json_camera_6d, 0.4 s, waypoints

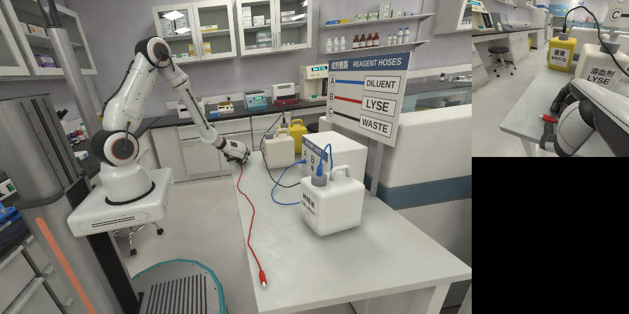R 11 19 1243, 6 62 78, 99 -13 3, 13, tips 24 42 154, 25 91 157, 9 62 105, -14 57 94, -30 55 84. Base. Camera 495, -11 -92 -38
{"arm": {"position": [0.011, 0.019, 1.243], "rotation": [-0.115, -0.777, 0.619, 0.992, -0.126, 0.026], "gripper": 0.013, "thumb": [0.024, 0.042, 0.154], "index": [0.025, 0.091, 0.157], "middle": [0.009, 0.062, 0.105], "ring": [-0.014, 0.057, 0.094], "little": [-0.030, 0.055, 0.084]}, "base": [0.000, 0.000, 0.000]}

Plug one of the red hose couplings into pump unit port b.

{"arm": {"position": [0.012, 0.025, 1.245], "rotation": [-0.117, -0.783, 0.611, 0.992, -0.127, 0.026], "gripper": 0.013, "thumb": [0.024, 0.042, 0.154], "index": [0.024, 0.090, 0.156], "middle": [0.009, 0.062, 0.105], "ring": [-0.014, 0.058, 0.093], "little": [-0.030, 0.055, 0.084]}, "base": [0.000, 0.001, 0.000]}
